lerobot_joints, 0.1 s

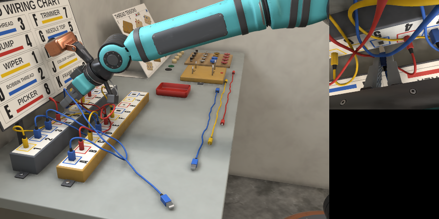R joints -8 9 100 -8 24 11, 888 107 91, 73 5 -68, -6 100 1, 11. Base. Camera 359 843 455, 28 -87 -41, -95 -31 0
{"j1.pos": -8.2, "j2.pos": 8.7, "j3.pos": 100.2, "j4.pos": -7.9, "j5.pos": 24.3, "j6.pos": 10.7, "grip.pos": 10, "forward.pos": 0.0, "left.pos": 0.0, "turn_left.pos": 0.0}

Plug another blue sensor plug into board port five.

{"j1.pos": -8.2, "j2.pos": 8.7, "j3.pos": 100.8, "j4.pos": -8.1, "j5.pos": 23.6, "j6.pos": 10.9, "grip.pos": 0, "forward.pos": -0.1, "left.pos": 0.0, "turn_left.pos": 0.0}
